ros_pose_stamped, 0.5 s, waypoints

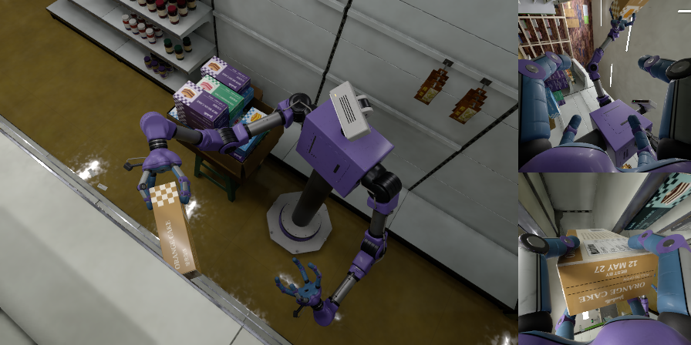R 766 -172 1500, 42 85 -31, -72 11 -69, 116, tips 0 -69 179, 68 -2 178, -2 66 179, -66 3 178. L 511 267 1045, 4 -85 52, 62 43 65, 153, tips 0 86 179, 86 0 179, 0 -86 179, -86 0 179. Camera 803 264 2510, -31 -29 -91, -76 65 5
right_pose: {position: {x: 0.7660, y: -0.1723, z: 1.4996}, orientation: {x: -0.661, y: 0.466, z: 0.089, w: 0.582}}
right_gripper: {position: 0.1161}
right_thumb: {thumb_x: 0.0000, thumb_y: -0.0694, thumb_z: 0.1786}
right_index: {index_x: 0.0675, index_y: -0.0019, index_z: 0.1784}
right_middle: {middle_x: -0.0024, middle_y: 0.0663, middle_z: 0.1785}
right_ring: {ring_x: -0.0656, ring_y: 0.0032, ring_z: 0.1784}
left_pose: {position: {x: 0.5105, y: 0.2673, z: 1.0452}, orientation: {x: 0.454, y: 0.178, z: -0.279, w: 0.827}}
left_gripper: {position: 0.1527}
left_thumb: {thumb_x: 0.0000, thumb_y: 0.0860, thumb_z: 0.1787}
left_index: {index_x: 0.0862, index_y: -0.0002, index_z: 0.1788}
left_middle: {middle_x: -0.0005, middle_y: -0.0863, middle_z: 0.1788}
left_ring: {ring_x: -0.0857, ring_y: -0.0004, ring_z: 0.1789}

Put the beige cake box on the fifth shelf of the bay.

right_pose: {position: {x: 0.8159, y: -0.1089, z: 1.4968}, orientation: {x: -0.658, y: 0.458, z: 0.087, w: 0.591}}
right_gripper: {position: 0.1011}
right_thumb: {thumb_x: 0.0000, thumb_y: -0.0586, thumb_z: 0.1779}
right_index: {index_x: 0.0503, index_y: 0.0110, index_z: 0.1754}
right_middle: {middle_x: 0.0102, middle_y: 0.0492, middle_z: 0.1755}
right_ring: {ring_x: -0.0487, ring_y: -0.0108, ring_z: 0.1745}
left_pose: {position: {x: 0.5103, y: 0.2674, z: 1.0453}, orientation: {x: 0.454, y: 0.178, z: -0.279, w: 0.827}}
left_gripper: {position: 0.1525}
left_thumb: {thumb_x: 0.0000, thumb_y: 0.0859, thumb_z: 0.1787}
left_index: {index_x: 0.0858, index_y: -0.0003, index_z: 0.1789}
left_middle: {middle_x: -0.0005, middle_y: -0.0860, middle_z: 0.1788}
left_ring: {ring_x: -0.0853, ring_y: -0.0004, ring_z: 0.1789}
